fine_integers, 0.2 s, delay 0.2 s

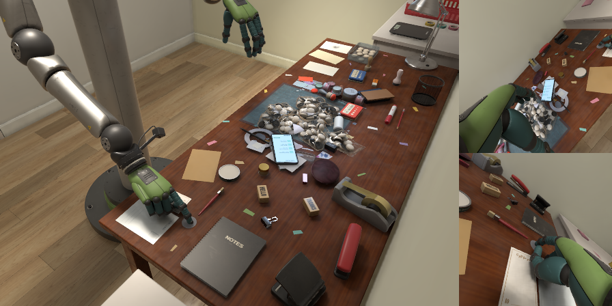R 660 -148 -10, 27 4 -96, 95 12 27, 0, tips 33 78 94, 29 112 121, 6 40 64, -10 38 59, -22 37 54. L 455 231 253, 0 0 -100, -100 0 0, 96, tips 15 12 123, 21 -106 124, 4 -106 125, -13 -107 122, -28 -104 102. Camera 1168 -361 648, -59 47 -65, 62 79 0
65997,-14822,-997,19448,22090,3091,0,3311,7789,9440,2873,11178,12061,561,4007,6378,-992,3770,5854,-2212,3744,5435,45543,23081,25332,-22211,22216,0,9600,1501,1194,12310,2112,-10562,12425,399,-10616,12531,-1257,-10692,12153,-2817,-10435,10224

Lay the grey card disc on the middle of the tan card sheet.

64125,-13596,-1128,19444,22114,3041,0,3312,7783,9436,2868,10784,12165,559,4009,6369,-976,3813,5851,-2152,3766,5471,45550,23073,25338,-22209,22214,-2,9600,1501,1194,12310,2112,-10562,12425,399,-10616,12531,-1258,-10692,12153,-2817,-10435,10224
